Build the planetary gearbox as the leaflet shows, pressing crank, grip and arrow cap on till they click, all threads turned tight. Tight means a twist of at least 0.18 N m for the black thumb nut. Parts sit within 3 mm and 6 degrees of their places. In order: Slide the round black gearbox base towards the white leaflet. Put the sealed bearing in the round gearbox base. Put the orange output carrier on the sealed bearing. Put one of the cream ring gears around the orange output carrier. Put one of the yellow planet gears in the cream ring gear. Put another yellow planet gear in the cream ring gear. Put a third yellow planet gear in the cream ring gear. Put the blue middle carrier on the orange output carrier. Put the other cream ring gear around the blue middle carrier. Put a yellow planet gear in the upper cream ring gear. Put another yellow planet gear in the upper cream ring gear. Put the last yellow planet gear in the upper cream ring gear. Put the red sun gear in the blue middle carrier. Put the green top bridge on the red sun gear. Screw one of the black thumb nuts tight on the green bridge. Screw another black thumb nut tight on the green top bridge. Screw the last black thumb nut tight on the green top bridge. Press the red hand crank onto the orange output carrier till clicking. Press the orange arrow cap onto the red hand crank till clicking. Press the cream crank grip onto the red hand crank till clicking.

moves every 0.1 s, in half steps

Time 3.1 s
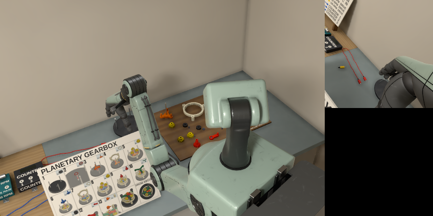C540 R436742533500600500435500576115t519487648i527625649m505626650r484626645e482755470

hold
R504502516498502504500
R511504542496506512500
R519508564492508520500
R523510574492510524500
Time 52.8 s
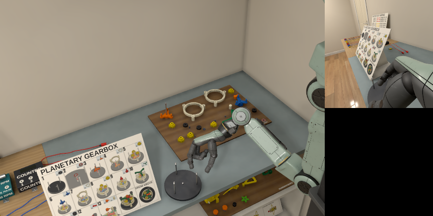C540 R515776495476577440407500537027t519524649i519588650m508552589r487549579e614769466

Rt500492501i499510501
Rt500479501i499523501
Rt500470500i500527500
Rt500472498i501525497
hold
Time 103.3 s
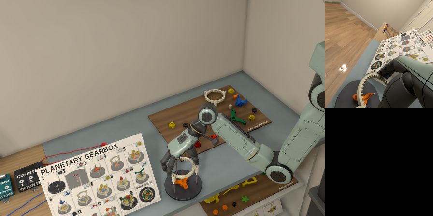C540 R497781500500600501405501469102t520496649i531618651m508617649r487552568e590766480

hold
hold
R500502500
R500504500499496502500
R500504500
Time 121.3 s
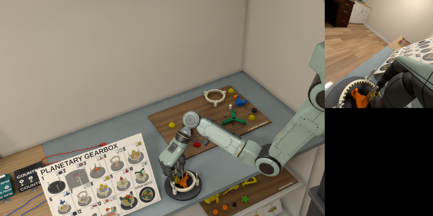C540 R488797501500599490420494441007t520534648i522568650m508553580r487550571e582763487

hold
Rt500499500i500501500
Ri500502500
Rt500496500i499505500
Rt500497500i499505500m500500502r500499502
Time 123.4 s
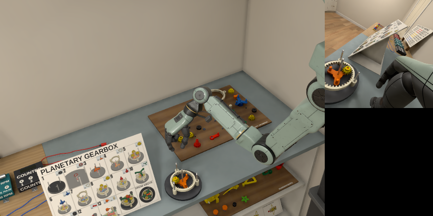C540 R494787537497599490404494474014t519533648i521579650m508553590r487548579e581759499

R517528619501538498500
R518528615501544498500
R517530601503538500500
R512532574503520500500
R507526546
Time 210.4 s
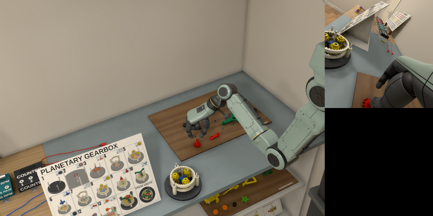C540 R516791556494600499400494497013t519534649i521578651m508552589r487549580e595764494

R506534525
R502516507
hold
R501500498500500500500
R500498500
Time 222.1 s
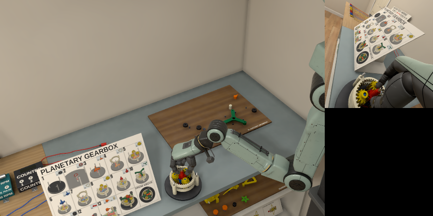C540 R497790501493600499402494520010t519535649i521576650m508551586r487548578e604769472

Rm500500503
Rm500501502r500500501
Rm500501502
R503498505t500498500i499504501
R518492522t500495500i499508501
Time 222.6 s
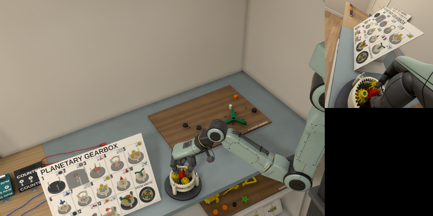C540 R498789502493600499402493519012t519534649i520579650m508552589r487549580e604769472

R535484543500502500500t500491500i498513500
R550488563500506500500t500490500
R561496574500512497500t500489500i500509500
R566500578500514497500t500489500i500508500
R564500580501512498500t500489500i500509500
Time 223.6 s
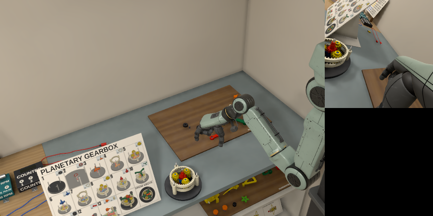C540 R530787543494600500407495537063t519500649i519613650m508552590r487549580e608769473

R564500580501510496500i500507500
R563500578500510497500
R563500578500510497500
R564502580502510497500
R563500578502510497500
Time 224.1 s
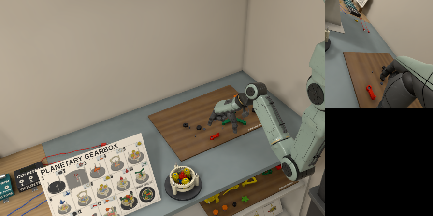C540 R548787566496600500411496545071t519495649i519618650m508552590r487549580e607768482

R563500578501510496500
R563500578500510497500
R562500580501510498500
R563502578502510497500
R559518573502510497500
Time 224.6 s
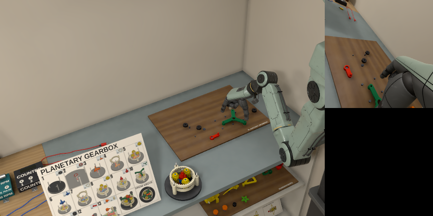C540 R566788588498600501415498553071t519495649i519618650m508552590r487549580e607765496

R550534563501510498500
R532548541
R515552517501502498500
R503534502
hold
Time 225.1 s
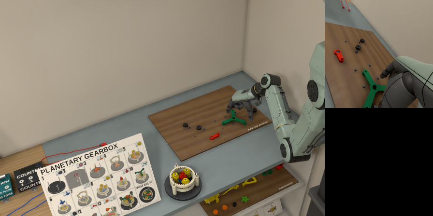C540 R572798595498600500417498556071t519495649i519618650m508552590r487549580e609764500

R498500499
hold
hold
Rt500499500i502501500m499500505
Rt500496499i506504499m498506526
Rt501494499i508506499m498527548
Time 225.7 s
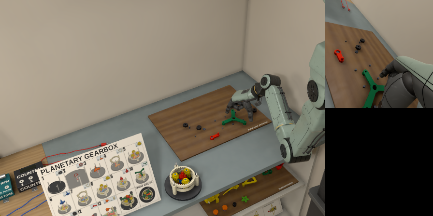C540 R572798595498600501417498556076t519493649i523620650m506554609r487549580e609764499

Rt501494499i508506499m501564550
Rt500496499m502564530
Ri503501500m501539507
Rm501517500
hold
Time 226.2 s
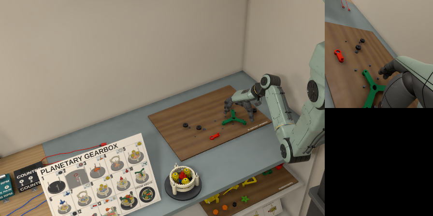C540 R572798595498600501417498556115t519487647i530625649m508624650r487549580e609764499

Rm500504500
R500502500t500506502i500498501m500498500
R499514502t500507501i500495501m500495500
R497528500i500495501m500495500
R497532500i500495500m500495500
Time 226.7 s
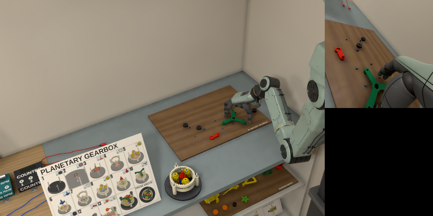C540 R571802595498600501417498556107t519494649i530620650m508621650r487549580e609764499

R500528500t500501500i501500500m500499500
R500516500t500507501i500498500m500497500r500500498
Rt500501500i500501500m500500499r499500500
Rt500498500i500499500m500499500r500500501
Rt500499499m500498500r500500501
Rt500504500i500496500m500494501
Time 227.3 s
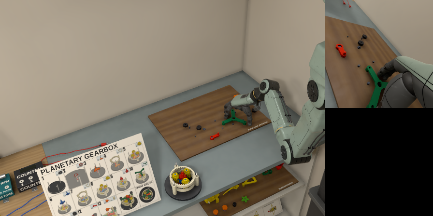C540 R571805595498600501417498556103t519496649i531618650m508618650r487548580e609765498

Rm500495500
Rt500505500i500497499m500495500
Rt500505500i500497500m500495500
Rt500504500i500496500m500495500
Rt500504500i500495500m500495500
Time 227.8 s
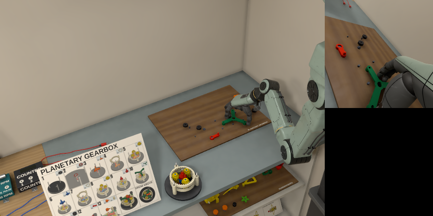C540 R571805595498600501417498556088t519504649i531612650m508609650r487548580e609765498

Rt500504500m500495500
Rt500501500i500496500m500495500
Rt500502500i500499500m500499500
Rt500508500i500498500m500498499r500500498
Rt501514500i500496500m500495499r500500496
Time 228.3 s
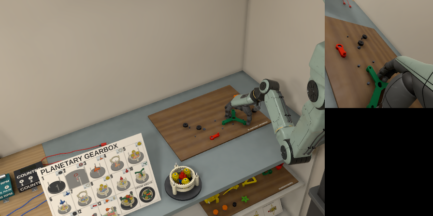C540 R571805595498600501417498556084t519505649i530609650m508607650r487549579e609765498

Ri500494500
Rt500514500i500492500m500492499r500500496
Rr500500497
Rm499492500r500500497
Rt501514500r500501497
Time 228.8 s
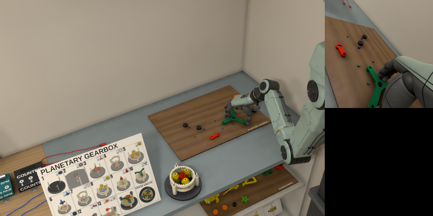C540 R571805595498600501417498556082t519506649i530607650m509606649r487549573e609765498

R500494500
R500466500r500501497
R497436498
R488418483r500501497
R475416464498498499500
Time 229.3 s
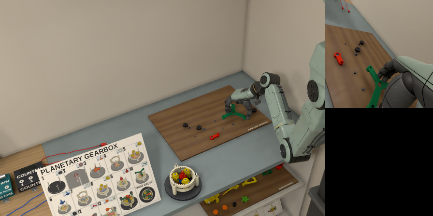C540 R570793594498600501417498556082t520506649i530607650m508606650r487550569e608764499

R458440441498492499500
R444468422500486500500
R438486412500484500500r500501499
R436492410497484500500
R438494412497486500500
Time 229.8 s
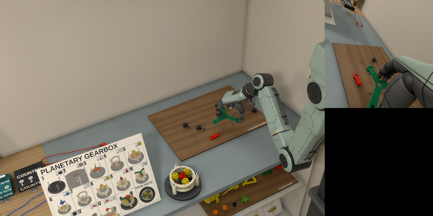C540 R556783573499600501411498546082t520506649i530607650m508606650r487551567e606767490

R438494414499488502500
R436494413499488502500
R438492412497486500500
R439492413497486500500
R436492413499486502500
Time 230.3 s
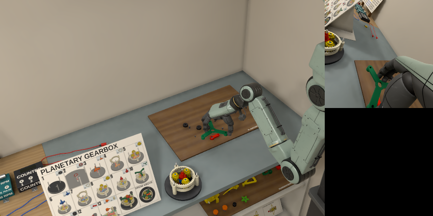C540 R538781549499600501406499535082t520506649i530607650m508606650r487552567e606768479

R438492412499488502500
R438492412499488502500
R438492414499486502500
R438492414499486502500
R438492414498488503500
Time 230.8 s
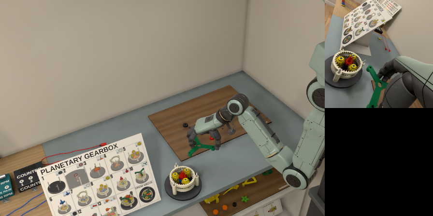C540 R521779524499600501403499523082t520506649i530607650m508606650r487552567e606769474

R436492413496488502500
R436494413497484500500
R441502417499484502500
R454520435499490502500
R470532458
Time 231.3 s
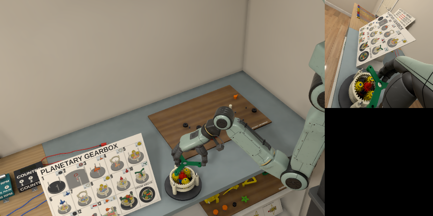C540 R505779502499600500401499512082t520506649i530607650m508606650r487552567e603768473

R485524480
hold
hold
hold
R500502500
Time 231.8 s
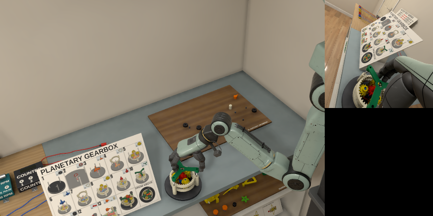C540 R504782500499600500401499511082t520506649i530607650m508606650r487552567e603769472

R500504500502498501500
R499506502503498502500
R499506502
R500506500
R500506500
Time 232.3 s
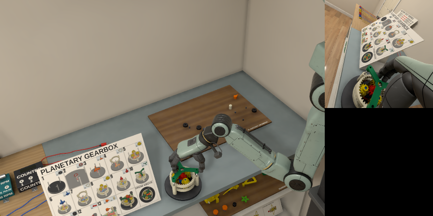C540 R503784500498600501401497510082t520506649i530607650m508606650r487552567e605769472

R500510500
R500512500
R500510500
R500510500
R502512501
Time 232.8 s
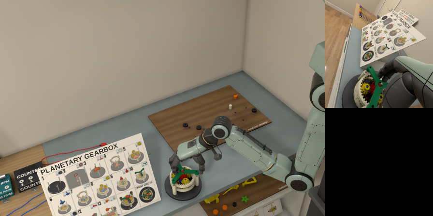C540 R503787500497600501401497510082t520506649i530607650m508606650r487552567e606769471

R503512500
R501510498
R500508500
R500506500
hold
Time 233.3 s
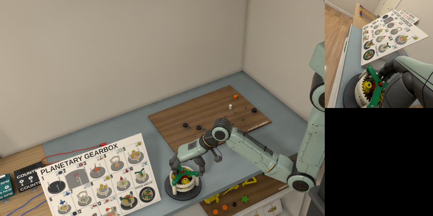C540 R503789500497600501401497510082t520506649i530607650m508606650r487552567e607769470

hold
R500502500
Rt501511500i500495500m499495499
Rt500504500i500498500m500498500
Rt500499500i500501500m500501500
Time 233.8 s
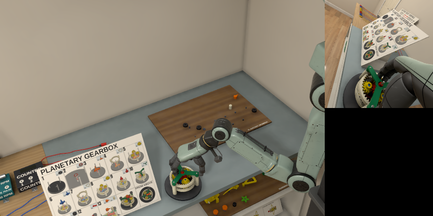C540 R503789500497600501401497510082t520506648i530608649m508606649r487552567e607769470

hold
Rt500499500i500501500m500501500
Ri500501500m500501500
Rt500497500i500503500m500503500
Ri500503500m500503500
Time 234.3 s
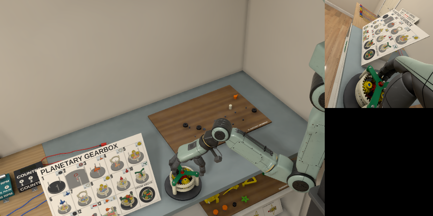C540 R503789500497600501401497510089t520503648i530611649m509609650r487552567e607769470

Rt500498500i500501500m500503500
Rm500501500
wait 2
R496498502m500499500
R492498501
R492500501i500499500r500498505
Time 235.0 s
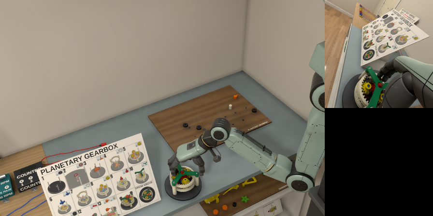C540 R502789500498600501401497510091t519501648i530612649m509610650r487551567e606769471

R493502499t500501500r500498506
hold
hold
R506500499t501504501
R511500499
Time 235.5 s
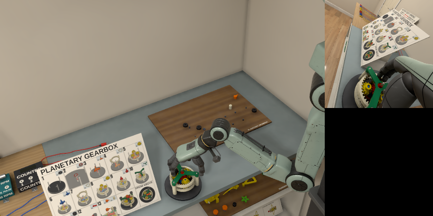C540 R502789500497600501401497510091t519501649i530611649m509610650r487550573e606769471

R510500500t501504500
Rt500501500r500500501
Rt500499500r500499504
Rr500499505
Rr500499504
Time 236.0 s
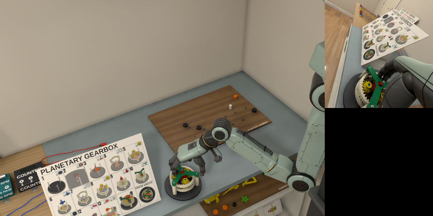C540 R503789500497600501401497510089t520502649i530611649m509610650r487549577e607769470

R501500496r500500503
R503500493
R506500492
R505500494i501499501
Ri501497501
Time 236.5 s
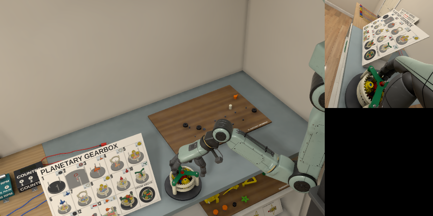C540 R504789499497600501401497511091t520502649i530613650m509610650r487549579e608769470

Ri502496501
R498500503
R495500509i502495501
hold
hold
R500500500i500498500
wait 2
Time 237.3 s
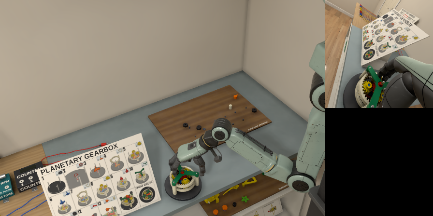C540 R503789500497600501401497510089t520502649i532609650m509610650r487549579e607769470

R503500503
R506500505i499499499
R507500508
R505500507
R505500504m499499500
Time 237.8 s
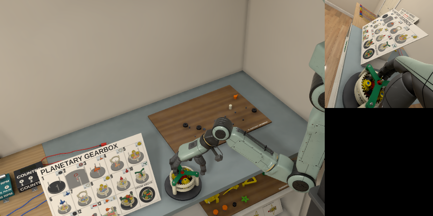C540 R504789501497600501401497510090t520502649i531609649m509612649r487549579e608769470

R502500501i500499501
R497500497
R493500492m498497501
R495500493
Rm500499500
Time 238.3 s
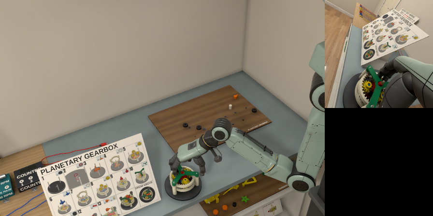C540 R503789500497600501401497510088t520502649i531609650m507610650r487549579e607769470

Ri500501500
hold
hold
R497500495m500501500
R495500491
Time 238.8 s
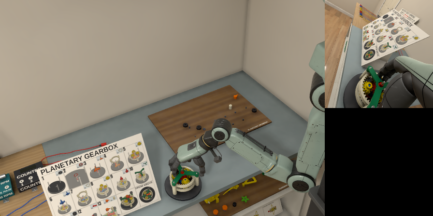C540 R503789499497600501401497511089t520502649i531610650m508610650r487549579e607769470

R493500492
R495500493
hold
Rt500501500
R505500507
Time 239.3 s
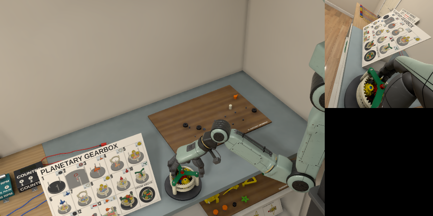C540 R502789498497600501401497510090t520501649i530610650m508610650r487549579e607769470

R508500512
R507500511t499501500
hold
hold
hold
hold
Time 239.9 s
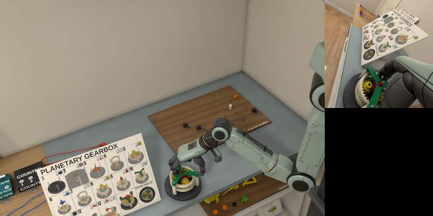C540 R503789500497600501401497510089t519502649i530610650m508610650r487549579e607769470

R506500499
R511500499
R511500499
R510500498
Ri500496500m500497500
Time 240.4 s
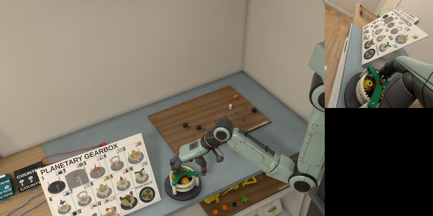C540 R505789500497600501401497510092t519502649i530614650m508613650r487549579e609769470

hold
R497500500i501494500m500495500
R489500501i501493501
Rm500496500
R497498500i500496501
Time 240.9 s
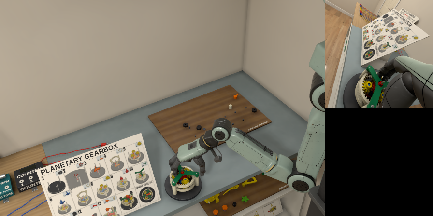C540 R503789500498600501401497511087t519503649i531609650m508609650r487549579e607769470

hold
Ri500498500m500501500
R500500500
R499500504i500499500
R497500507m500501500
R495500509i500501500
R497500507i500502500
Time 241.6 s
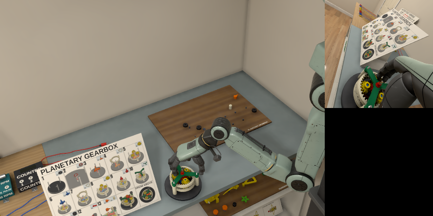C540 R503789501498600501401497510087t519503649i531608650m508610650r487549579e606769471

R499500504i500502500
Rt501500500
R503500493
R506500487
R506500489
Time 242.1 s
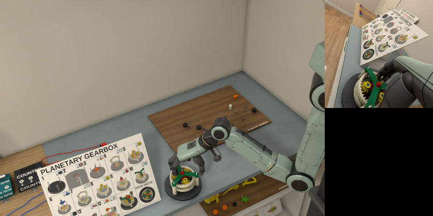C540 R503789500497600501401497510088t520502649i531609650m508610650r487549579e607769471

hold
hold
hold
Rt500496500i500504500m500504500
Rt500494500i500506500m500506500
hold
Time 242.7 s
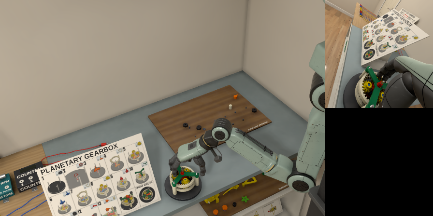C540 R503789500497600501401497510096t520499649i531613650m508613650r487549579e607769470

hold
hold
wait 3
R500488510t500504500i500498500m500496500
R500466526t500507500i500495500m500493500
R500462551500494500500t500509500i500492500m500490500
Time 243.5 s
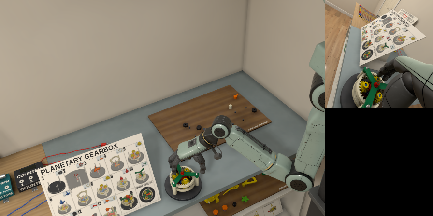C540 R503786502497600501401497510093t520500649i531613650m508612650r487549579e605769472

R502478578500486500500t500510500i500490500m500490500
R502496597500482500500t500511500i500490500m500490500
R503502605500484500500t500511500i500490500m500490500
R504504603500486500500t500510500i500490500m500489500
R503504602500486500500t500510500i500490500m500489500
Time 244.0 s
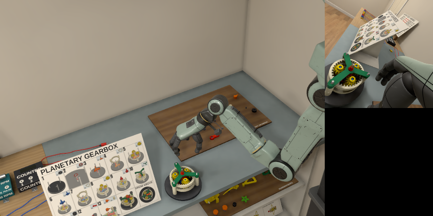C540 R504784528497600500400497496060t520517649i531597650m508595650r487549579e594766484

R501506601500486500500t500509500i500489500m500489500
R501506601502486501500t500509500i500489500m500494500
R503504602502486501500t500509500i500494500m500495500
R503504602500486500500t500503500i500495500m500496500
R503504602499486502500t499503500
